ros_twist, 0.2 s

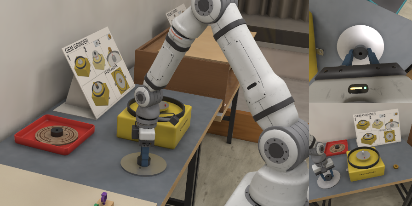R 507 -105 842, 0 0 -100, -52 85 0, 43. Camera -98 1123 1597, 40 -84 -38, -89 -45 7

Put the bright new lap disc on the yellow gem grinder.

twist: {linear: {x: 0.000, y: 0.000, z: 0.069}, angular: {x: 0.00, y: 0.00, z: 0.00}}
gripper: {position: 0.032}
